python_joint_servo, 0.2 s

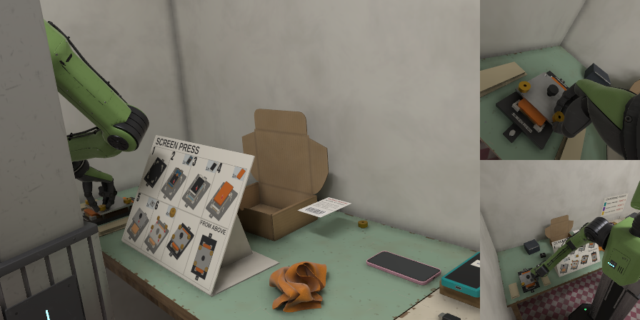R joints -19 37 101 -87 104, 295 -463 52, 0 1 -100, -5 -100 -1, 17, tips 14 30 124, 24 62 124, 7 63 124, -10 41 58. Torso joints 805. Base. Camera -927 370 528, 61 -75 -26, -79 -60 -10
arm.servo_j([-0.329, 0.651, 1.757, -1.523, 1.810])
arm.gripper.move(0.017)
arm.move_thumb(0.014, 0.030, 0.124)
arm.move_index(0.024, 0.062, 0.124)
arm.move_middle(0.007, 0.063, 0.124)
arm.move_ring(-0.010, 0.041, 0.058)
torso.move(0.805)
base.move(0.000, 0.000, 0.000)

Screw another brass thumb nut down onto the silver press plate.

arm.servo_j([-0.133, 0.568, 1.601, -1.829, 2.120])
arm.gripper.move(0.002)
arm.move_thumb(0.016, 0.046, 0.119)
arm.move_index(0.023, 0.057, 0.123)
arm.move_middle(0.006, 0.056, 0.122)
arm.move_ring(-0.010, 0.042, 0.056)
